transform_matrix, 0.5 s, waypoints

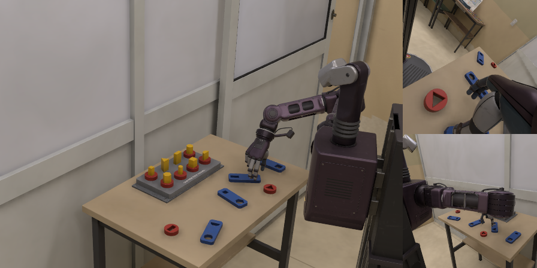R 296 -336 57, 0 -1 -100, 31 95 -1, 56, tips 12 5 105, 20 74 106, 5 74 106, -9 34 55, -18 32 50. Base. Camera 111 1399 1051, 20 -87 -44, -97 -24 5
matrix: -0.951 0.308 0.003 0.296 0.308 0.951 -0.014 -0.336 -0.007 -0.012 -1.000 0.057; gripper: 0.056; thumb: 0.012 0.005 0.105; index: 0.020 0.074 0.106; middle: 0.005 0.074 0.106; ring: -0.009 0.034 0.055; little: -0.018 0.032 0.050
base: 0.000 0.000 0.000

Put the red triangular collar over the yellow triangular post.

matrix: -0.958 0.288 -0.001 0.247 0.288 0.958 -0.009 -0.320 -0.001 -0.009 -1.000 0.043; thumb: 0.013 0.006 0.105; index: 0.020 0.073 0.106; little: -0.018 0.033 0.050
